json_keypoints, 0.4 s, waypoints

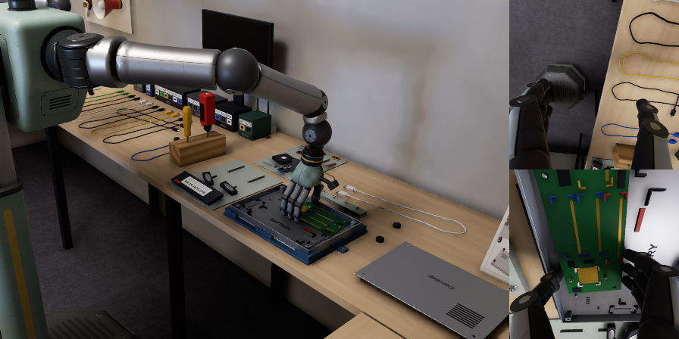R 505 -555 816, -2 10 -99, -100 -1 2, 89, tips 0 -56 144, 23 51 147, 0 51 147, -23 51 147. L 357 377 965, 0 0 -100, 100 0 0, 126, tips 0 76 145, 23 -74 147, 0 -74 147, -23 -74 147. Base. Camera -550 -1315 1532, 68 60 -42, 67 -74 2
{"right": {"points": [507.6, -567.5, 935.5, 559.6, -554.4, 815.1, 450.3, -555.5, 817.3], "thumb": [0.0, -56.0, 144.4], "index": [23.0, 50.9, 146.7], "middle": [0.0, 51.0, 146.7], "ring": [-23.0, 50.8, 146.5]}, "left": {"points": [356.4, 376.5, 1084.9, 430.0, 376.6, 965.2, 283.9, 377.1, 964.5], "thumb": [0.0, 75.7, 144.9], "index": [23.0, -74.0, 146.6], "middle": [0.0, -74.0, 146.6], "ring": [-23.0, -74.0, 146.6]}, "base": [0.0, 0.0, 0.000]}

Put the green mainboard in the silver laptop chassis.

{"right": {"points": [507.2, -567.4, 935.4, 562.6, -554.3, 814.9, 446.7, -555.4, 817.3], "thumb": [0.0, -59.4, 144.4], "index": [23.0, 55.6, 146.7], "middle": [0.0, 54.0, 146.6], "ring": [-23.0, 54.3, 146.4]}, "left": {"points": [356.5, 376.6, 1084.8, 430.0, 376.7, 965.1, 283.9, 377.1, 964.6]}, "base": [0.1, -0.1, 0.000]}
